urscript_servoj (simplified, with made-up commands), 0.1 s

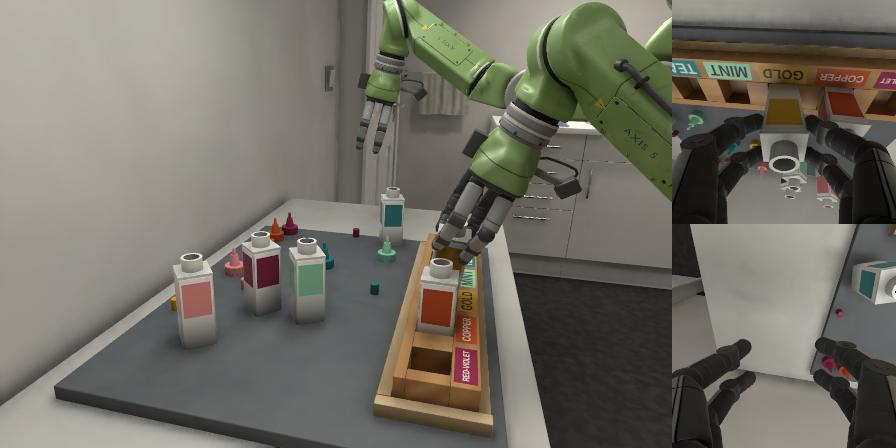R joints 21 11 64 47 127 139 8, 591 -390 208, 24 -9 -97, -13 98 -12, 62, tips 18 -39 147, 18 39 147, -18 39 147, -18 -39 147. L joints -31 -41 61 108 125 131 69, 396 47 149, 41 -10 -91, 2 99 -10, 37, tips 18 26 146, 18 -27 146, -18 -26 146, -18 27 146. Torso joints 742. Base. Camera 403 651 355, 23 -92 -31, -97 -25 2
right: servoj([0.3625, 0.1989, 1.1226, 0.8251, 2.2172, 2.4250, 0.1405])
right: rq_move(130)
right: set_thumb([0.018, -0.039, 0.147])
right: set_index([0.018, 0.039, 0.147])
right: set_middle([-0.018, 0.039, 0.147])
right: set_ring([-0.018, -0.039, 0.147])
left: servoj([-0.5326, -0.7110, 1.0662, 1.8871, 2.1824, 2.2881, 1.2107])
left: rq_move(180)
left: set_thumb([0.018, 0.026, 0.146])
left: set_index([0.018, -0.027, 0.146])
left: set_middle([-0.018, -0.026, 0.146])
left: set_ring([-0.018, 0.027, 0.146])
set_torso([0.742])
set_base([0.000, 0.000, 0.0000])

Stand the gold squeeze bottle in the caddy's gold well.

right: servoj([0.3623, 0.2019, 1.1195, 0.8237, 2.2183, 2.4232, 0.1420])
left: servoj([-0.5602, -0.6636, 1.1427, 1.7308, 2.0878, 2.3803, 1.1506])
left: rq_move(209)
left: set_thumb([0.018, 0.018, 0.144])
left: set_index([0.018, -0.014, 0.143])
left: set_middle([-0.018, -0.013, 0.142])
left: set_ring([-0.018, 0.012, 0.142])
set_base([0.000, 0.000, -0.0002])
